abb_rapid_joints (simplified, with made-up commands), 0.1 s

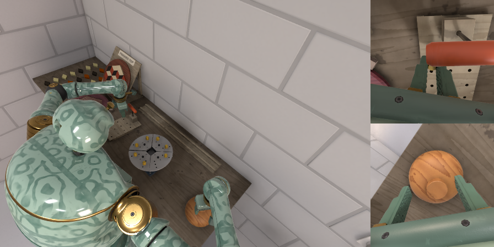R joints 119 96 -111 138 121 -109 30, 320 -384 110, 0 0 -100, -72 69 0, 70. L joints 76 57 -69 103 114 -113 -128, 497 312 61, 0 0 -100, -48 -88 0, 15. Torso joints 257. Base. Camera -29 -420 992, 58 33 -75, 59 -80 10
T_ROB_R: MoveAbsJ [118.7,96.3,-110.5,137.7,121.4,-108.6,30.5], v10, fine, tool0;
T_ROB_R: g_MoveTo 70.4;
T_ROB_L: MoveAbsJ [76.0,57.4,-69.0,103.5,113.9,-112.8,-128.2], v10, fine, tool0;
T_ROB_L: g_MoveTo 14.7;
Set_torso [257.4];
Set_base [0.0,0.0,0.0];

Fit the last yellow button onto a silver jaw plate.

T_ROB_R: MoveAbsJ [118.7,96.3,-110.6,137.7,121.3,-108.5,30.4], v10, fine, tool0;
T_ROB_L: MoveAbsJ [83.1,56.7,-70.7,107.5,122.2,-119.1,-118.6], v300, fine, tool0;
T_ROB_L: g_MoveTo 0.0;
